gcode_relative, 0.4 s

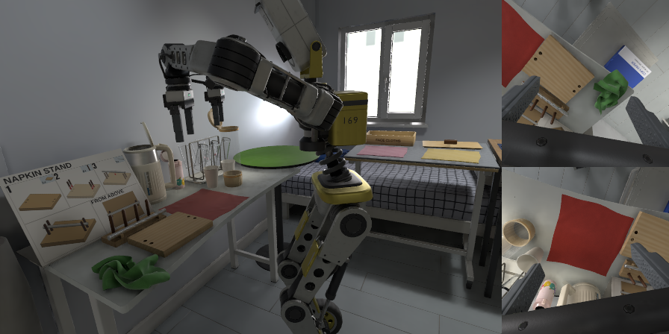R 375 -149 1106, 0 0 -100, 0 100 0, 110. L 423 185 1113, 0 0 -100, 0 100 0, 110. Base. Camera 196 1004 1240, 6 -96 -28, -100 -4 -7

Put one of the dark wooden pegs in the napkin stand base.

T1 G91 G1 X-0.6 Y-0.3 Z0.0
T2 G91 G1 X0.4 Y-1.5 Z-0.1
M100 (base) 11.8 0.2 1.2
